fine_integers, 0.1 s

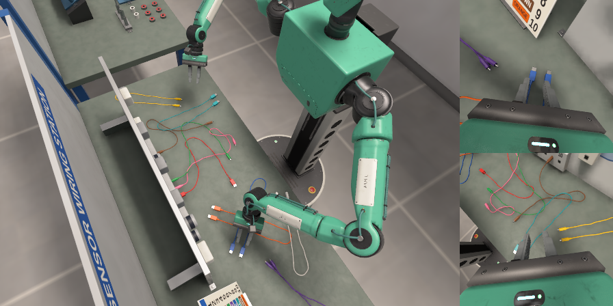R 400 -409 179, 35 46 -82, 79 -61 0, 27. L 559 340 64, 42 39 -82, 69 -72 0, 29. Base. Camera 754 497 1216, -26 -40 -88, -87 49 3
40011,-40903,17855,-24846,-12121,-7833,2667,55901,34000,6399,-26006,-10461,-8226,2925,0,0,0

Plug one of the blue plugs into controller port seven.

40014,-40896,17855,-24843,-12120,-7834,2667,56132,34830,5051,-26214,-10152,-8299,2925,5,4,0
